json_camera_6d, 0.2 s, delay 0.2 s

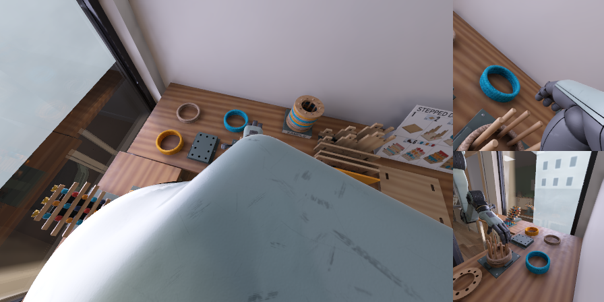R 105 -34 783, 6 39 92, 24 -90 37, 115, tips 20 -36 133, 27 147 134, 5 148 134, -16 148 130. Base. Head -57 64. Camera 1672, 0 -44 -90
{"arm": {"position": [0.105, -0.034, 0.783], "rotation": [-0.968, -0.203, 0.149, 0.245, -0.896, 0.370], "gripper": 0.115, "thumb": [0.020, -0.036, 0.133], "index": [0.027, 0.147, 0.134], "middle": [0.005, 0.148, 0.134], "ring": [-0.016, 0.148, 0.130]}, "base": [0.000, 0.000, 0.000], "head": [-0.999, 1.119]}

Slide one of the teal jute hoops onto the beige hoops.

{"arm": {"position": [0.095, -0.090, 0.789], "rotation": [-0.969, -0.203, 0.139, 0.242, -0.892, 0.383], "gripper": 0.115, "thumb": [0.019, -0.037, 0.133], "index": [0.027, 0.148, 0.133], "middle": [0.005, 0.148, 0.134], "ring": [-0.016, 0.148, 0.131]}, "base": [0.000, 0.000, 0.000], "head": [-0.999, 1.119]}
